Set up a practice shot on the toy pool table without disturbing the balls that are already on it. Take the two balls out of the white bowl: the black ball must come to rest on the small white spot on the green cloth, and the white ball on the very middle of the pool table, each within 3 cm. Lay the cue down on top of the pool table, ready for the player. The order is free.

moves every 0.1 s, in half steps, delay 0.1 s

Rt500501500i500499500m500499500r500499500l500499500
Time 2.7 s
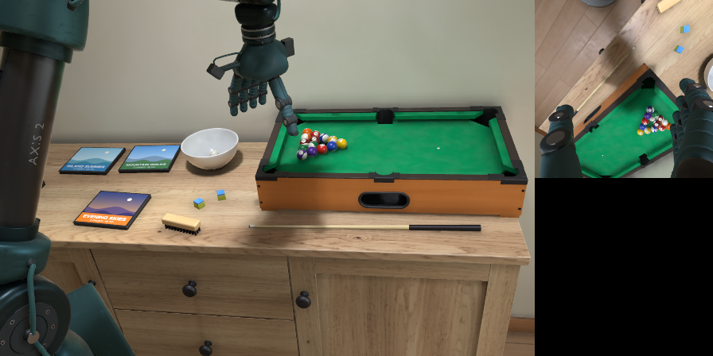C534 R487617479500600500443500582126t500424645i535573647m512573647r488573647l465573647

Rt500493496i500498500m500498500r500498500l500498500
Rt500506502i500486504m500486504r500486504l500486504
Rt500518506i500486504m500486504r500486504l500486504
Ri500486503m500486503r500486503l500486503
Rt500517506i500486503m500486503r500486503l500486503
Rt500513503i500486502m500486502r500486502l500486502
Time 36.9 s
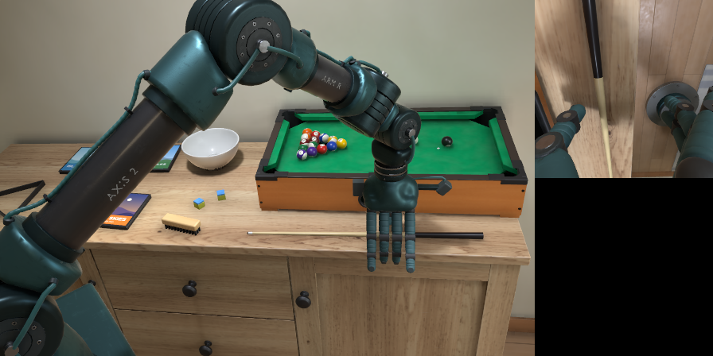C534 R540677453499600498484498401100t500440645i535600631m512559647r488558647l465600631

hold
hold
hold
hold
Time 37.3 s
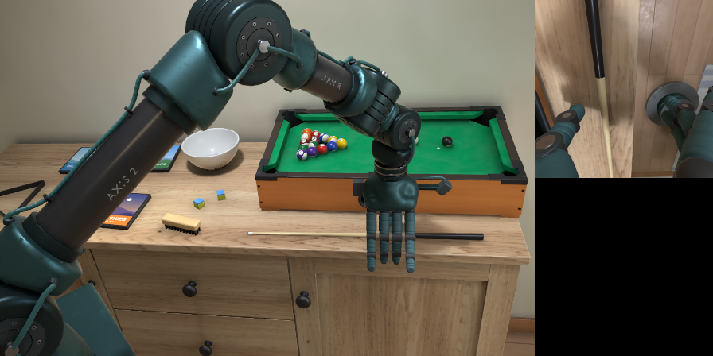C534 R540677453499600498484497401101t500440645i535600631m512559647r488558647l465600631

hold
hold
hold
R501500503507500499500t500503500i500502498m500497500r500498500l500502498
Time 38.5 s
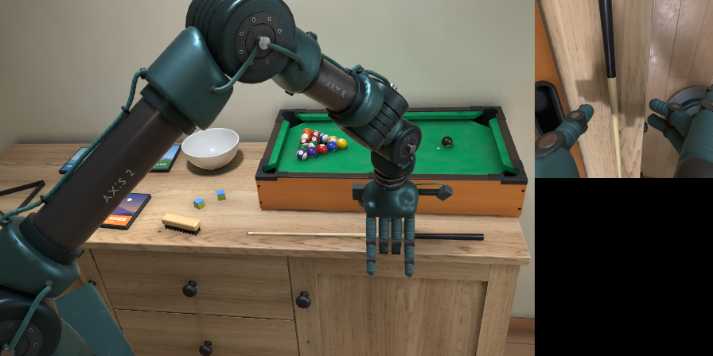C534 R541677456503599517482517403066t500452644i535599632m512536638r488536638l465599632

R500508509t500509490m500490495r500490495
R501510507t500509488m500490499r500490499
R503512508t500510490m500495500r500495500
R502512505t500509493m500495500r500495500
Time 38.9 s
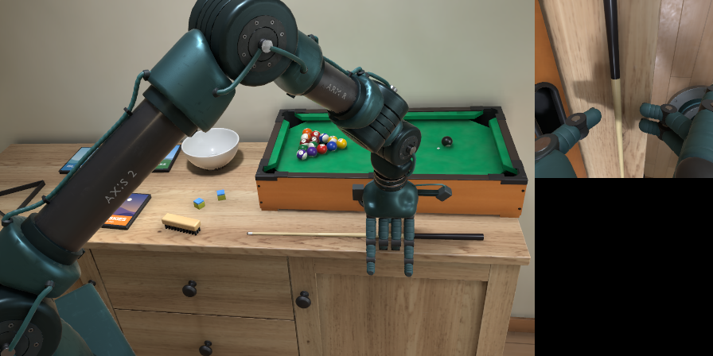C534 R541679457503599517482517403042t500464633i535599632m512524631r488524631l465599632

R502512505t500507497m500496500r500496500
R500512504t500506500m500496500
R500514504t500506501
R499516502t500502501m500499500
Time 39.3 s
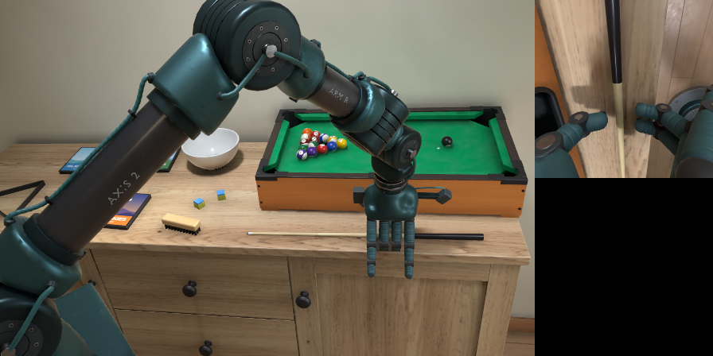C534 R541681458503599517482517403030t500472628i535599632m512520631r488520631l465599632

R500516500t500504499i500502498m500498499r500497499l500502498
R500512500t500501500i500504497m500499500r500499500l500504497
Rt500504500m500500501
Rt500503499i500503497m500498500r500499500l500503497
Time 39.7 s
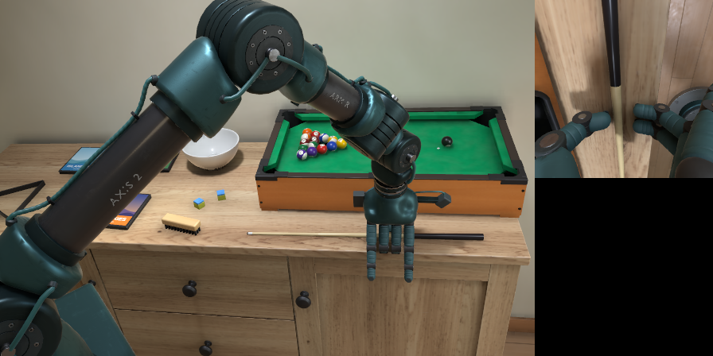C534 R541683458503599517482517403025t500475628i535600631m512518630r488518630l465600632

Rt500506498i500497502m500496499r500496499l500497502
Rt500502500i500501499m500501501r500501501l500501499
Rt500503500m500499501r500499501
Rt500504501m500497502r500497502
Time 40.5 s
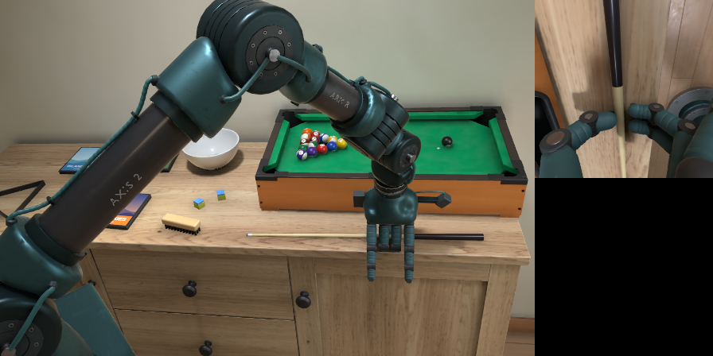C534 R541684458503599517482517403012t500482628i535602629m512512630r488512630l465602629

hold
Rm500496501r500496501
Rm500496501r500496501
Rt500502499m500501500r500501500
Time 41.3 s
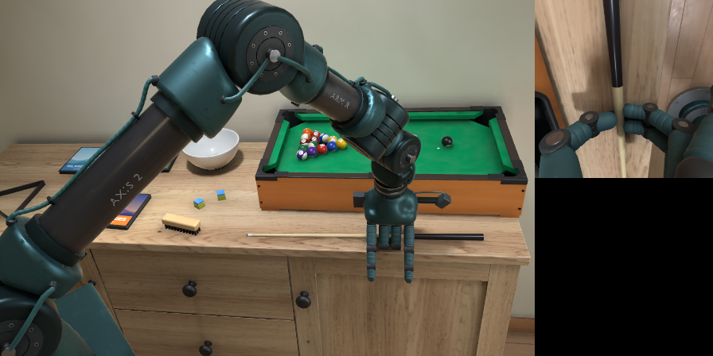C534 R541684458503599517482517403006t500483628i535599632m512507630r488507630l465599632

Ri500494504l500494504
hold
Ri500496503l500497503
R500500500
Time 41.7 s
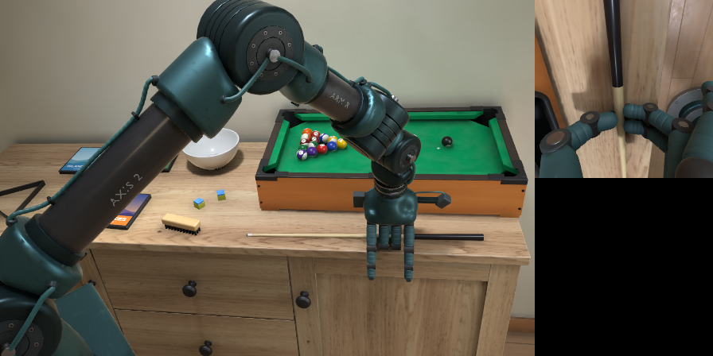C534 R541684458503599517482517403005t500483628i535592637m512507630r488507630l465593637

R500494500
R500486500l500502498
R498478499
R499470497t500503500m500498500r500498500l500503497
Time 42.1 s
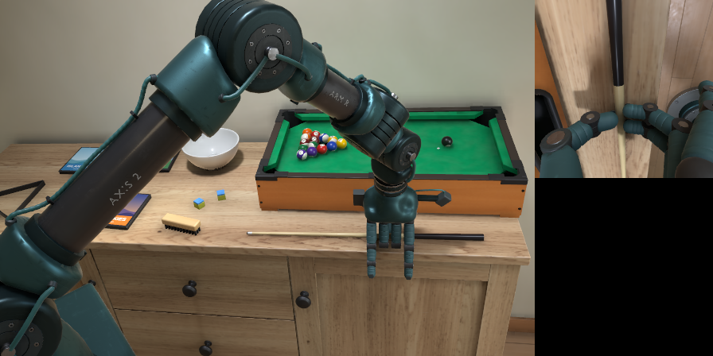C534 R541682458503599517482517403005t500484628i535591638m512507630r488507630l465592638

R498452495
R499432493t500503499m500497499
R500412496501498498500r500498499
R500402500499498497500
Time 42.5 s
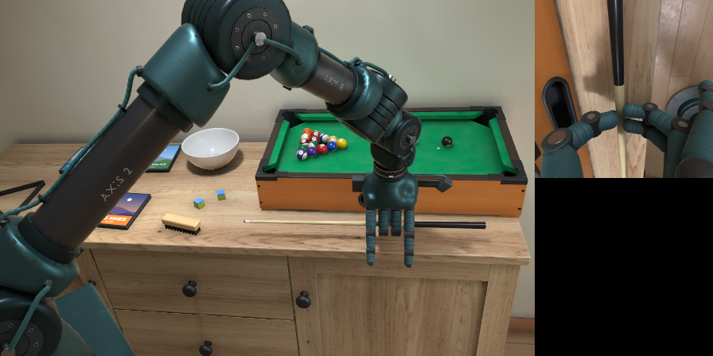C534 R541672457503599517482517403004t500484629i535591638m512507631r488507631l465591639

R502402505
R501412507498498499500
R502432505498498499500
R500452504
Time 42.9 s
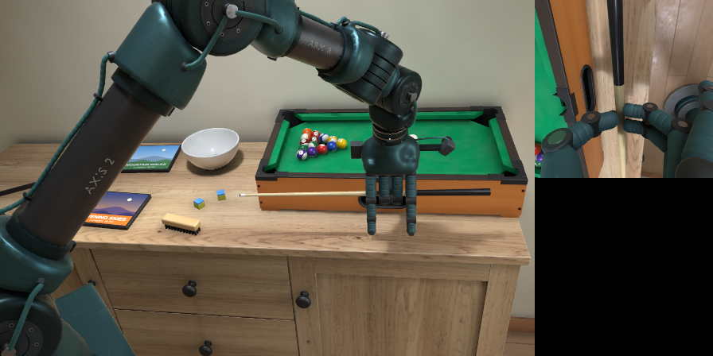C534 R541654458504599516484517403004t500484629i535591638m512507631r488507631l465591639

R501476503
R500492500
hold
hold
R507500512
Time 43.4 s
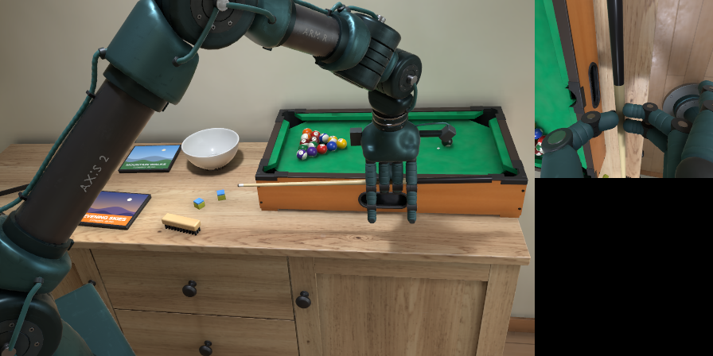C534 R541649458505599516484516403004t500484629i535591638m512507631r488507631l465591639

R520498529
R535496552499498497500
R548492568
R555492581
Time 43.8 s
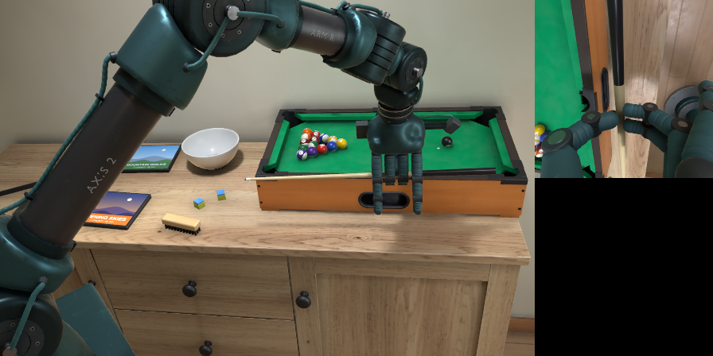C534 R546648465505599515485516402004t500484629i535591638m512507631r488507631l465591639

R561490588
R560492585499498497500
R556492579
R547504570
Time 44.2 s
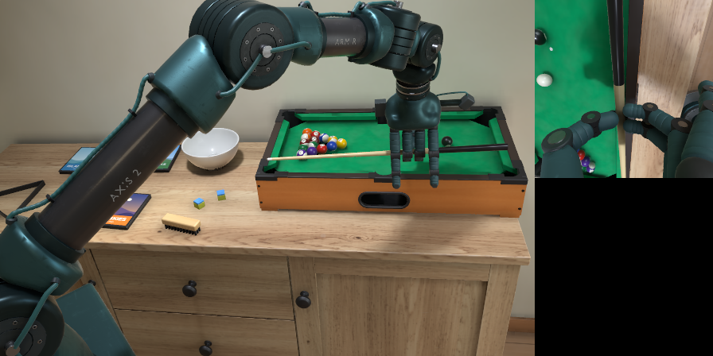C534 R557647482506599514486515402004t500484629i535591638m512507631r488507631l465591639

R540518556
R535530547502500496500
R524540533
R511552518
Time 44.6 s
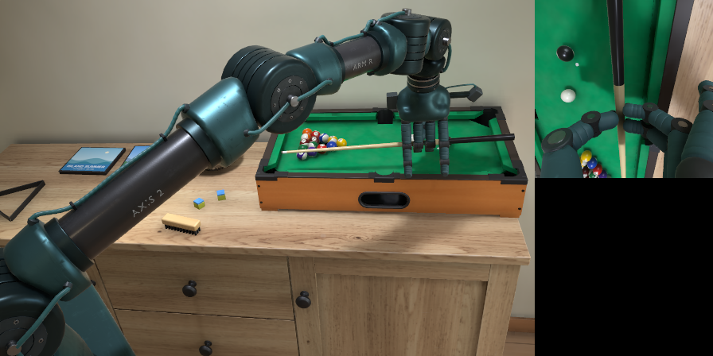C534 R565650492507599514486515402004t500484629i535591638m512507631r488507631l465591639

R505550504
R502538501
R500526500
R500520500
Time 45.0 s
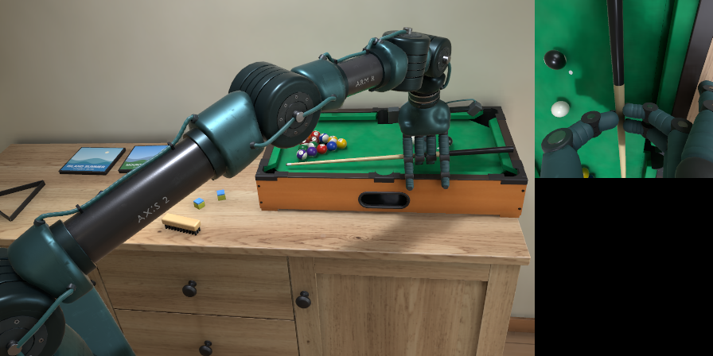C534 R566659494507599515486516402004t500484629i535591638m512507631r488507631l465591639

R500516500
hold
hold
Rt500502499m500498499l500499501
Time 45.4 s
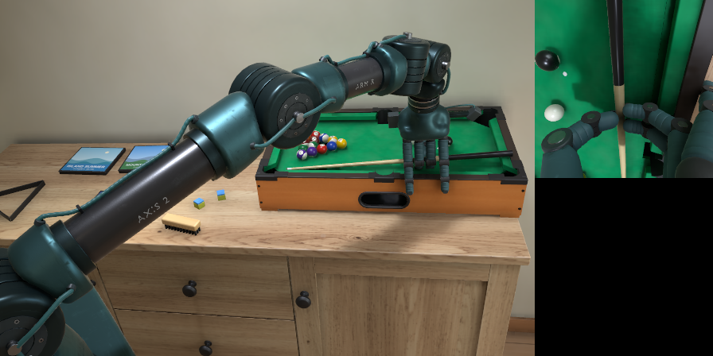C534 R566661493507599515487515402004t500484629i535591638m512507631r488506631l465593637

Rt500501500m500499500r500499500l500501500
R501504503t500499500m500501500r500501500
hold
Rt500498500m500502500r500502500
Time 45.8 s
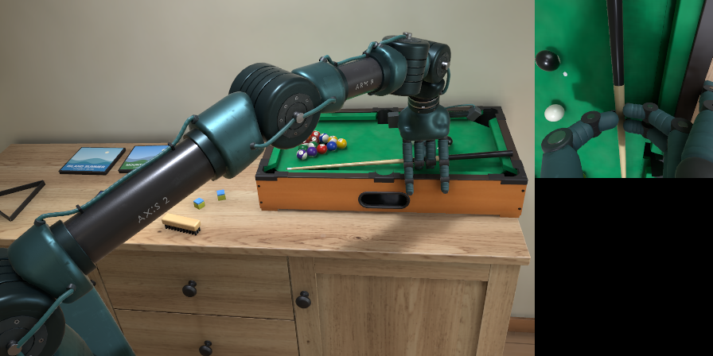C534 R566661494507599515487516402005t500484629i535591638m512507631r488507631l465594637

Rt500498500m500502500r500502500
Rt500495500m500504500r500504500
Rt500493500i500504497m500509500r500509500l500503498
Rt500491500i500506496m500512500r500512500l500506495
Rt500490500i500506495m500513500r500513500l500504497
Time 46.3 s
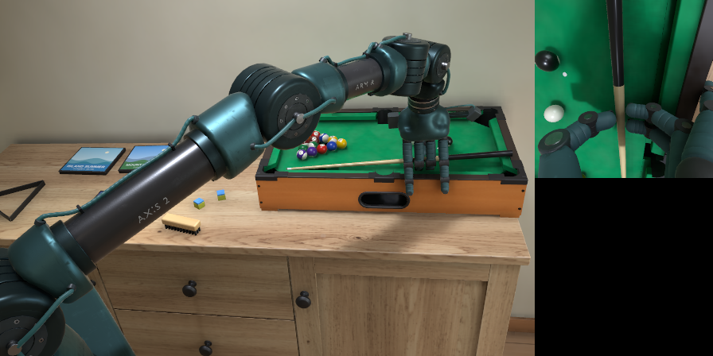C534 R566661494507599515487515402013t500480629i535592637m512511631r488510630l465595636

Rt500490501i500507494m500513500r500516501l500506495
Rt500494500m500513500r500519501
Rt500497500m500508500r500518501l500503497
Rt500500501m500502500r500514501
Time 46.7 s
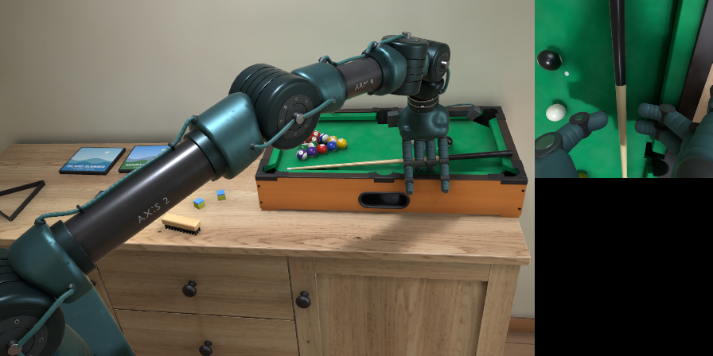C534 R566661494508599515487515402035t500471629i535600631m512526630r488523629l465601631

Rt500501500i500501499l500501499
Rm500499501r500508503l500503497
hold
Rm500499500r500506504
Rm500499500
Rr500505504l500503498
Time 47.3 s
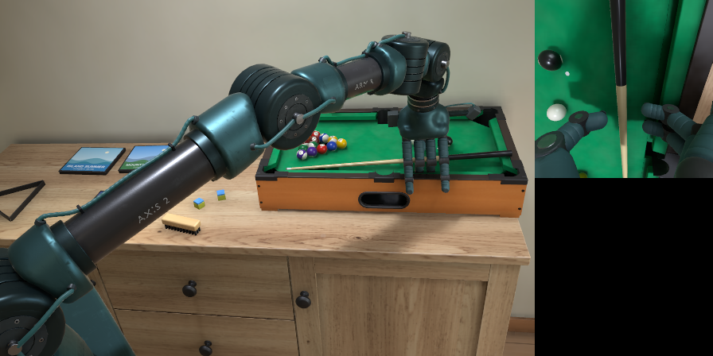C534 R566661494508599514487515402039t500471628i535602629m512527631r488529629l465600631

R501506498r500504504
R501498498r500504504
R501488498r500504504
R500476496r500503503
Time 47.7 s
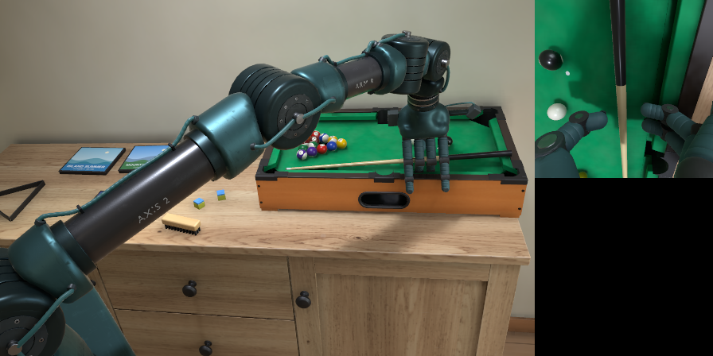C534 R566660494507599514487515402039t500471629i535602629m512527631r488530632l465602629

R501460494r500500501
R499444493r500496498
R499438493r500495497
R499444493
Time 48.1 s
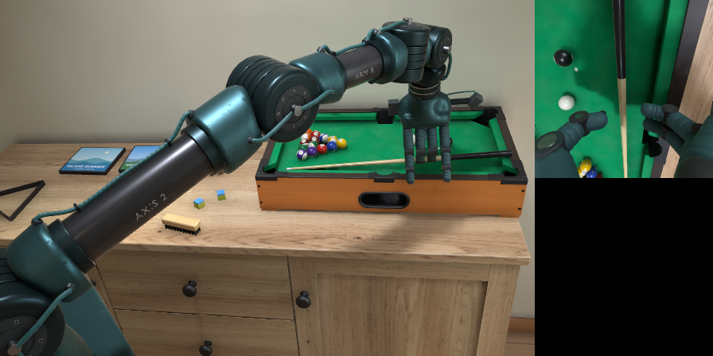C534 R565652493508599515486516402039t500471629i535602629m512527631r488530632l465603629

R499462493
R498480495r500499500
Rr500499500
R500500500
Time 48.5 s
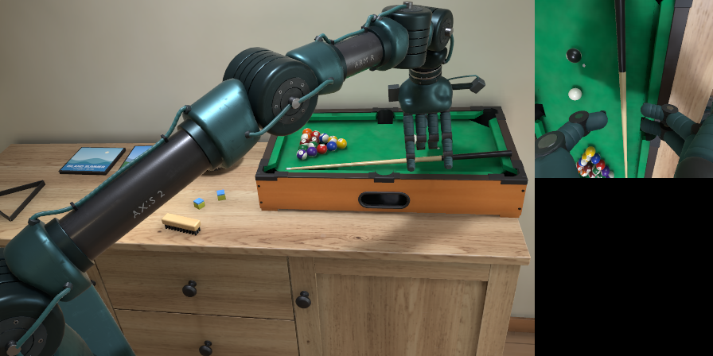C534 R565645492508599515486516402038t500471629i535602629m512527631r488527631l465603629

hold
Rt500498502i500500501m500498501r500498501l500499501
Rt500510503i500489508m500495502r500495502l500489508
Rt500510503i500489509m500495502r500495502l500489509
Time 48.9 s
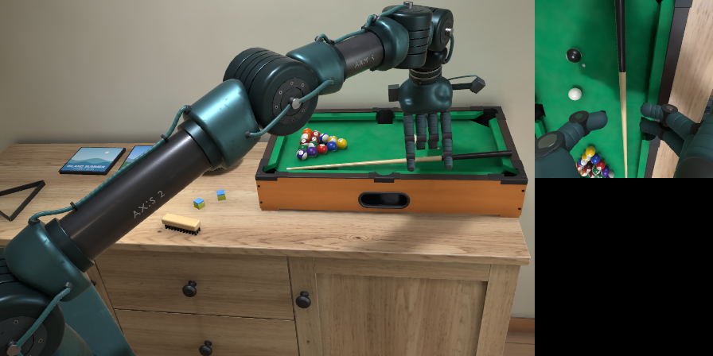C534 R565645492508599515486516402037t500471630i535602629m512526631r488526631l465602630

Rt500511502i500488509m500495502r500495502l500488509
Rt500510501i500488508m500495502r500495502l500488508
Rt500507501i500487507m500495502r500495502l500487507
Rt500504502i500487507m500495502r500495502l500487507
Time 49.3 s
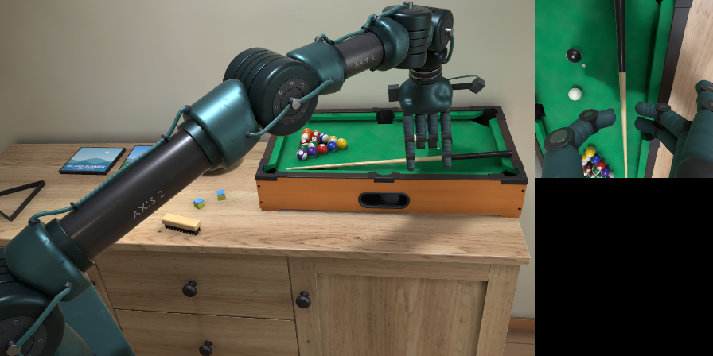C534 R565645492508599515486516402020t500482633i535587641m512520634r488520634l465587641

Rt500502502i500487506m500495502r500495502l500487506
Rt500501502i500487505m500495502r500495502l500487505
Rt500500502i500486505m500495502r500495502l500486505
Ri500486504m500498502r500498502l500486504
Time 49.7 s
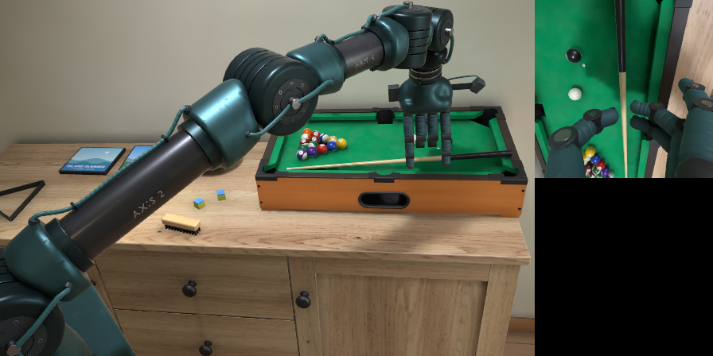C534 R565645492508599515487516402012t500484635i535571648m512514637r488514637l465571648

Rt500499502i500486504m500500503r500500503l500486504
Ri500486503m500502503r500502503l500486503
Ri500486502m500502503r500503503l500486502
R500500500500496500500t500498502i500486502m500503503r500503503l500486502
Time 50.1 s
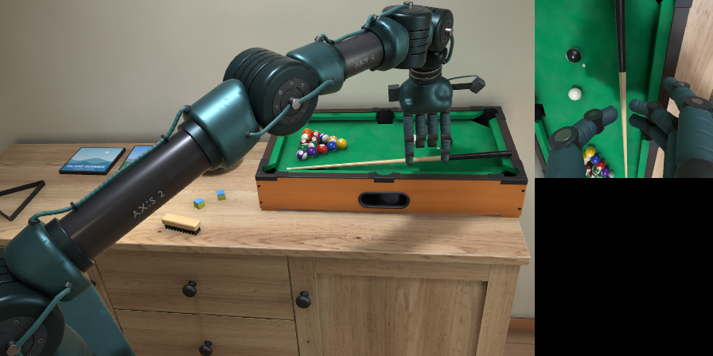C534 R565645492508599515487516402014t500482639i535554653m512515640r488515640l465554653

R501500503499490497500t500494505i500486501m500503503r500503503l500486501
R500500504500480496500t500493505i500486500m500503503r500503503l500486500
R498498510499466493500i500486500m500504503r500504503l500486500
R498498510498452490500i500486499m500504503r500504503l500486499
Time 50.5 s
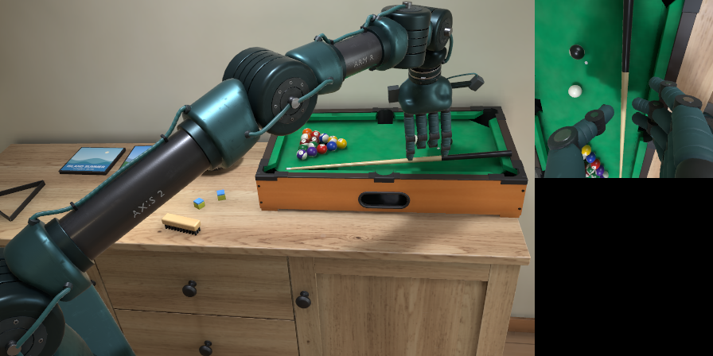C534 R565645492508598516496516401024t500477643i535537654m512519644r488519644l465537654

R499500513497444488500i500486498m500504502r500504502l500486498
R499500513496442485500i500486498r500502501l500486498
R498500514496442485500i500486497l500486497
R496498514496440485500i500487497l500487497
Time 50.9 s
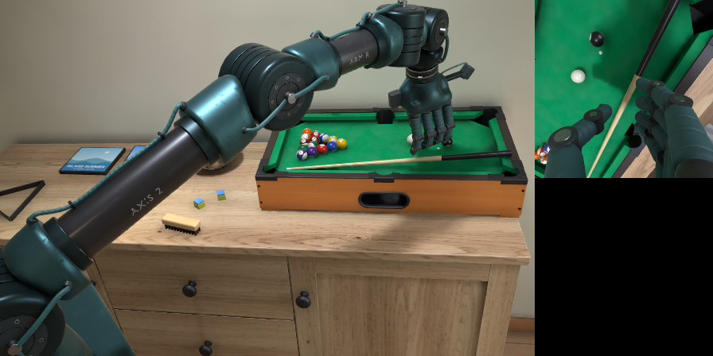C534 R565645495511598517534512407029t500475644i535521652m512523646r488522646l465521652

R499498513496440485500i500487496l500487496
R499498513494440484500i500487495l500487495
R499500513494442484500i500487495l500487495
R499500513494442484500i500488494l500488494
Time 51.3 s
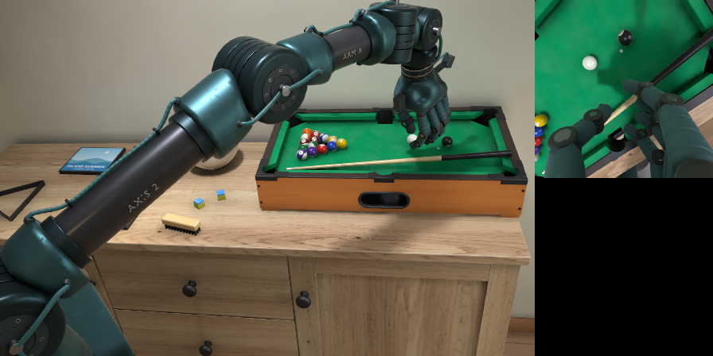C534 R565645497514597518569504427030t500475644i535505647m512523646r488522646l465505647

R498498514495442482500i500488494l500489494
R498498514493442481500i500491495l500492495
R498498514492440483500i500494495l500494495
R499500513491442482500i500496496l500496496
